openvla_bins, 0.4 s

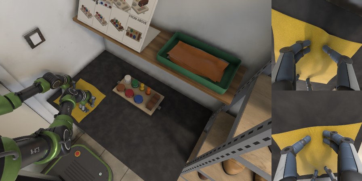R -304 104 1075, -2 53 85, -64 64 -41, 32, tips 0 -25 145, 12 24 146, -12 24 147. L -441 9 1132, -1 53 85, 39 -78 49, 32, tips 0 24 146, 12 -25 147, -12 -25 147. Base. Camera 991, 1 -52 -85

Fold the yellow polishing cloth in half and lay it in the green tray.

125 131 126 128 128 128 17 128 133 128 128 124 128 128 124 128 126 131 126 128 128 128 36 128 122 128 128 132 128 128 132 128 128 128 128
